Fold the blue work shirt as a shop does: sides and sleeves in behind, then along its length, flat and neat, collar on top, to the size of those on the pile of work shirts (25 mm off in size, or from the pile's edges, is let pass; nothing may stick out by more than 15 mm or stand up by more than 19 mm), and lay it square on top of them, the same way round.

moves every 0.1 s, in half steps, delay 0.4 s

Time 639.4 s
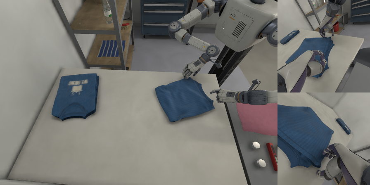C558 R591706409495600503409496459057t515511624i521583626m504583626r487583622l472585609e563659483 L627699358511598518585500447000t533422595i529390621m506460564r490462559l478463555e721640335

hold
hold
R500502498498504498500
R501504496497508495500
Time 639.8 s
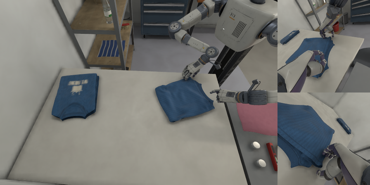C558 R590708409495600503409496459057t515511624i521583626m504583626r487583622l472585609e563660483 L627699358511598518585500447000t533422595i529390621m506460564r490462559l478463555e721640335

R501504496495510495500
R501504496495510495500
R500502498496506497500
Ri500500499
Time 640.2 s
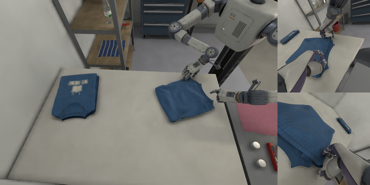C558 R590709409495600503408497460057t515511624i521583626m504583626r487583622l472585609e564661483 L627699358511598518585500447000t533422595i529390621m506460564r490462559l478463555e721640335

hold
R500502500
hold
hold
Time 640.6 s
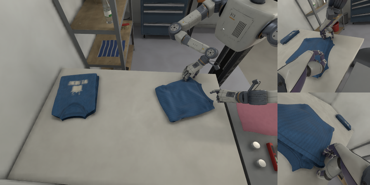C558 R591709408498600500406498466057t515511624i521583626m504583626r487583622l472585609e564663483 L627699358511598518585500447000t533422595i529390621m506460564r490462559l478463555e721640335

hold
R500502500
R500504500i500499501
hold
R500504500
hold
Rm501499499
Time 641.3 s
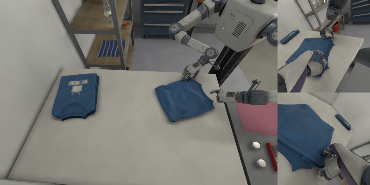C558 R591710408498600500406498466057t515511625i521583625m504583626r487583622l472585609e565663483 L627699358511598518585500447000t533422595i529390621m506460564r490462559l478463555e721640335

hold
R500506500
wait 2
Rt500501500i500499500r500499500l500499500
Rt500505500i500495500m499496501r500495500l500495500
R498504500l500495500
R496504499t500505500i500495500m500495500r500495500l500495500
R496506499t500504500i500495500m500495500r500495500l500495500
R496506499t500504500i500495500m500495500r500495500l500495500
